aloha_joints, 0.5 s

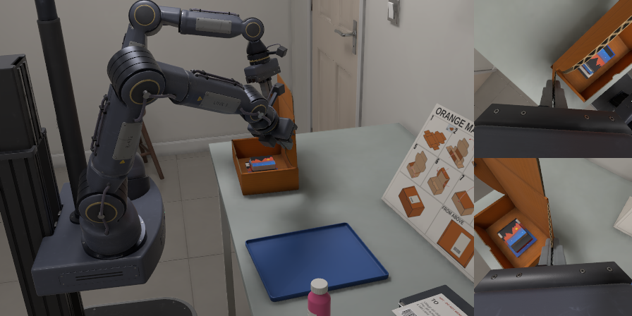R joints 0 21 21 105 -7 24 -32, 523 -38 152, 48 50 -72, 75 -66 3, 2. L joints 0 21 1 80 -12 69 -46, 528 250 175, 18 -15 -97, -75 -66 -3, 2. Torso joints 348. Base. Camera 272 -1359 733, 8 91 -42, 99 -11 -6
[0.003, 0.360, 0.026, 1.395, -0.216, 1.212, -0.801, 0.02, 0.004, 0.366, 0.361, 1.835, -0.125, 0.410, -0.557, 0.02, 0.348, 0.000, 0.000, 0.000]

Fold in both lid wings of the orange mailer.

[-0.109, 0.278, -0.043, 1.550, -0.293, 1.066, -0.328, 0.00, -0.786, 0.349, -0.358, 1.982, -0.769, 0.226, 0.581, 0.00, 0.348, 0.000, 0.000, 0.000]
